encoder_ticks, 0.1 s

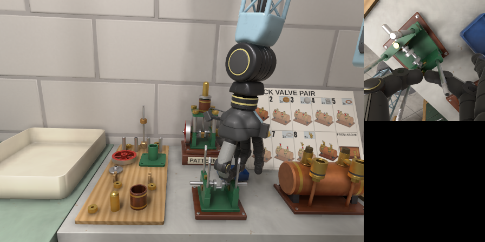R joints -35 54 5 121 -18 6 78, 449 335 86, -3 3 -100, 92 -38 -4, 1, tips 0 -15 158, 30 94 177, 0 10 161, -30 95 176. Torso joints 776. Base. Camera -63 310 376, 91 29 -29, 32 -95 4
1654,2660,2108,3425,1841,2115,2939,1,0,-15,158,30,94,177,0,10,161,-30,95,176,776,0,0,2048

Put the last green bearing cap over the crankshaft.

1651,2663,2106,3424,1842,2110,2939,3,0,-15,158,30,94,177,0,11,161,-30,95,176,776,0,0,2048
